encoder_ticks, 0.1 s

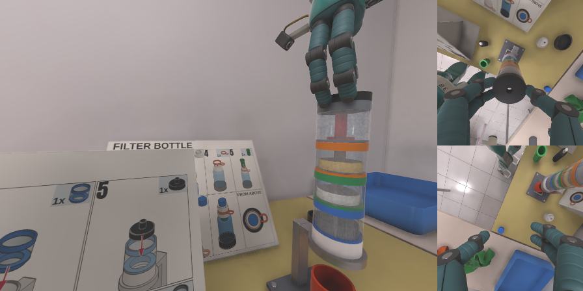R joints 109 115 -66 124 120 -103 2, 302 -383 337, 0 0 -100, 80 60 0, 68, tips 0 -43 145, 12 42 146, -12 42 146. L joints 131 7 -68 58 -69 98 24, 374 -204 333, -7 -5 -100, 52 -85 1, 46, tips 0 32 145, 12 -30 146, -12 -31 145. Torso joints 451. Base. Camera 196 -12 280, 99 -13 -7, -13 -99 0
3293,3360,1299,3462,3419,871,2067,68,0,-43,145,12,42,146,-12,42,146,3540,2133,1278,2713,1268,3168,2324,46,0,32,145,12,-30,146,-12,-31,145,451,0,0,2048

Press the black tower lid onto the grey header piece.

3292,3360,1299,3462,3418,871,2066,69,0,-43,145,12,42,146,-12,42,146,3539,2134,1278,2716,1267,3165,2324,31,0,-4,130,12,-2,137,-12,-3,137,451,0,0,2048
